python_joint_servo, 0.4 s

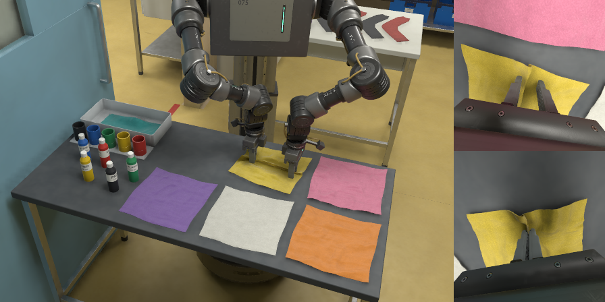R joints 72 -6 -122 103 -64 -25 130, 311 -12 14, 0 0 -100, -93 38 0, 2. L joints 76 14 -125 105 -56 -22 67, 383 133 16, 0 0 -100, 93 -37 0, 30. Torso joints 867. Base. Camera 1744 -104 1142, -80 0 -61, -1 100 1
right.servo_j([1.249, -0.099, -2.136, 1.796, -1.112, -0.429, 2.272])
right.gripper.move(0.002)
left.servo_j([1.335, 0.240, -2.179, 1.838, -0.976, -0.389, 1.168])
left.gripper.move(0.030)
torso.move(0.867)
base.move(0.000, 0.000, 0.000)

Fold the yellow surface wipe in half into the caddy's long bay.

right.servo_j([1.248, -0.099, -2.137, 1.793, -1.111, -0.428, 2.269])
right.gripper.move(0.004)
left.servo_j([1.324, 0.239, -2.182, 1.821, -0.967, -0.390, 1.153])
